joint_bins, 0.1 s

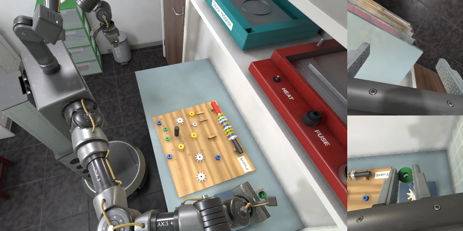R joints 64 99 -50 78 -51 10 -97, 476 -786 327, 80 -11 -59, -13 -99 0, 23. L joints 150 28 -119 137 -53 38 -162, 350 189 334, 0 0 -100, 0 100 0, 110. Torso joints 767. Base. Camera 144 -731 1017, 30 46 -83, 84 -54 1

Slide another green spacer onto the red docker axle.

128 129 125 129 131 129 129 1 128 128 128 128 128 128 128 255 128 128 128 128
